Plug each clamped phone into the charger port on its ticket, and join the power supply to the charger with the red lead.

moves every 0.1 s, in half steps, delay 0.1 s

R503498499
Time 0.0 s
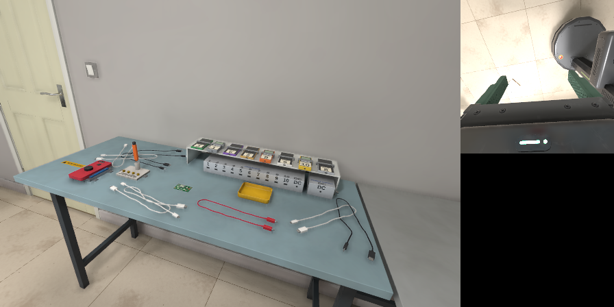C523 R299554327500600500591500458110e372472275

B502501497
B507502490
B515503481
B523505471
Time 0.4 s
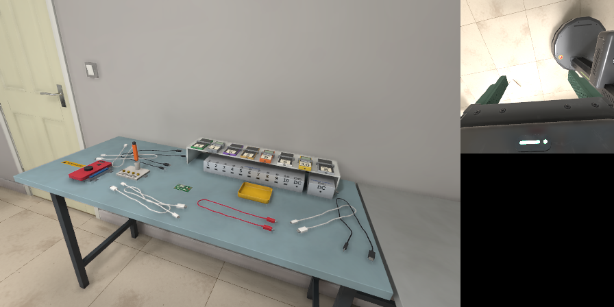C523 R300554330500600500590500456110e373472276

R504500505 B530507461
B536508452
B541509445
B547510438
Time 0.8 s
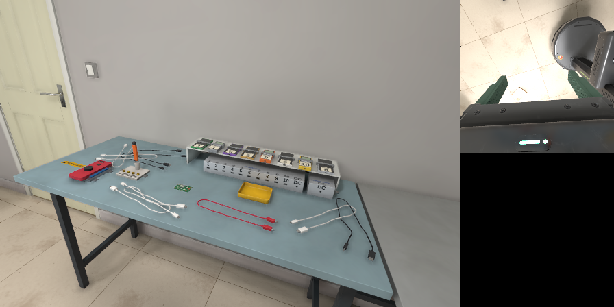C523 R314554354500600500584500446110e378472290

B552511432
B556511427
B559511423
B561512419
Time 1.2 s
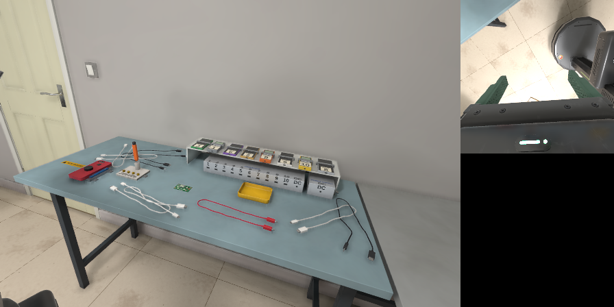C523 R343554389500600500571500429110e392472312

B562512418
B562512418
B561511419
B560511421
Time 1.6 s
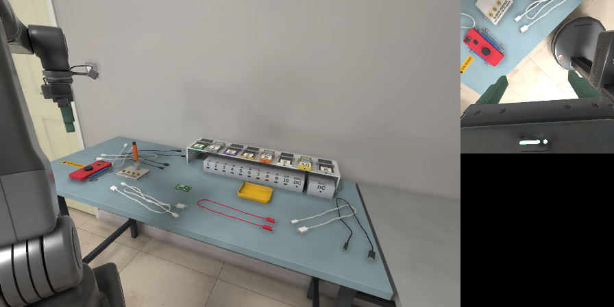C523 R385554422500600500552500414110e414472335

B558511424
B554511429
B549510434
B544509441
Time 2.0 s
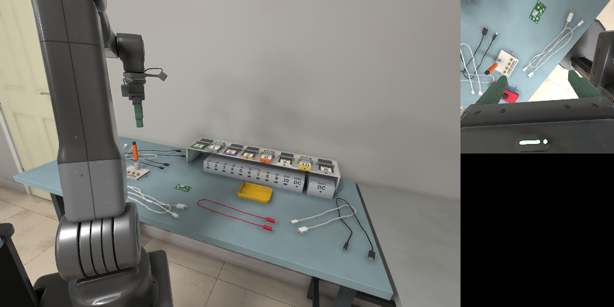C523 R430554441500600500531500405110e439472351

B539509448
B533508457
B526506466
B519504475
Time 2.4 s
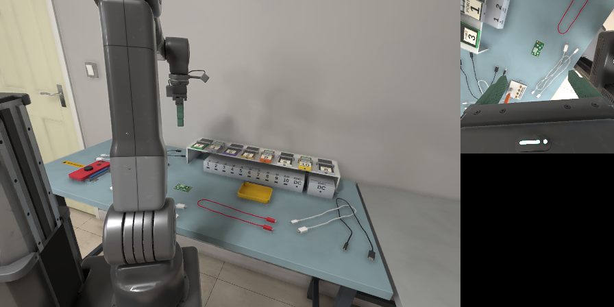C523 R461554449500600500517500401110e458472359

B511503484
hold
hold
hold
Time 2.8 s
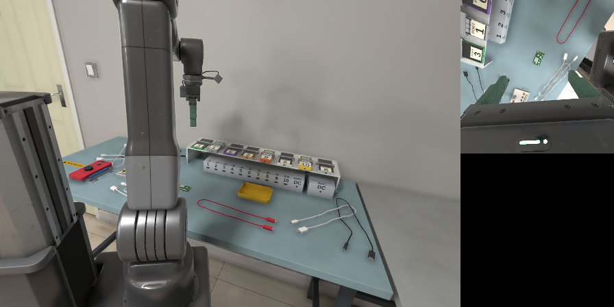C523 R470554450500600500513500401110e465472360

hold
hold
R501500498
R501510498e500512500
R501526498e500528500
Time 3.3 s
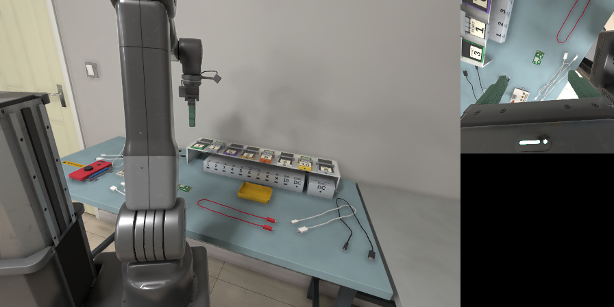C523 R469554450500600500513500401110e465472360

R501542498e499540502
R501550498e499542502
R502548496e499542502
R502542496e500542500
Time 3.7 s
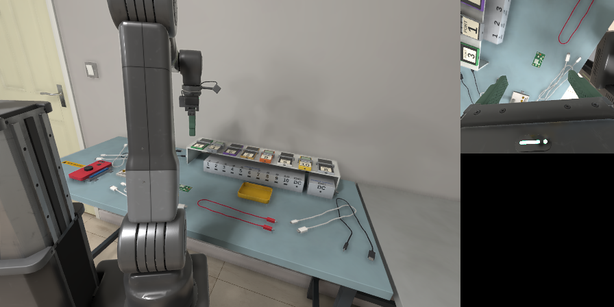C523 R469564450500600500513500401110e465479361

R501538498e500542500
R501532498e501542498
R501516498e501528498
hold
